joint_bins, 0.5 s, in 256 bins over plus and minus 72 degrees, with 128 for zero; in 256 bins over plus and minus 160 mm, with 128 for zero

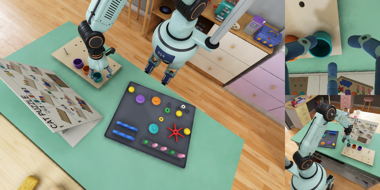R joints 20 35 101 4 37 -76, 462 -180 88, 0 -1 -100, 61 79 -1, 56, tips 0 -36 146, 31 18 146, -31 18 146. Torso joints 274. Base. Camera 697 154 688, -41 -13 -90, -57 81 14

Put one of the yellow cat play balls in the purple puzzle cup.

109 116 151 127 115 155 77 128 130 129 128 129 129 128 127 129 128 128 128 128
